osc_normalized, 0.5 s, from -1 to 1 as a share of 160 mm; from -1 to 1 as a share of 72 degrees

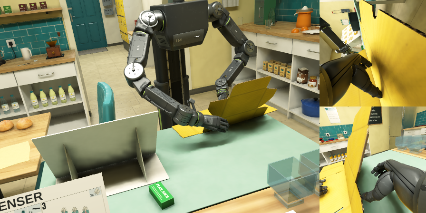R 483 -109 70, -36 68 -64, 84 53 8, 57, tips 12 4 104, 18 74 106, 3 74 105, -11 74 102, -22 73 92. L 339 72 8, 81 5 -58, -11 99 -6, 73, tips 5 1 105, 12 -83 106, 3 -85 105, -10 -86 102, -23 -84 88. Base. Camera 1327 -801 636, -83 40 -39, 47 87 -11

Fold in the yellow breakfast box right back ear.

[-0.038, -0.149, -0.062, 0.185, 0.000, -0.355, -0.42, 0.000, 0.000, 0.000, 0.000, 0.000, 0.000, 0.000, 0.000, 0.000, 0.000, 0.000, 0.000, 0.000, 0.000, 0.000, 0.000, 0.000, 0.000, 0.000, 0.000, 0.000, -0.90, 0.000, 0.000, 0.000, 0.000, 0.000, 0.000, 0.000, 0.000, 0.000, 0.000, 0.000, 0.000, 0.000, 0.000, 0.000, 0.000, 0.000, 0.000]
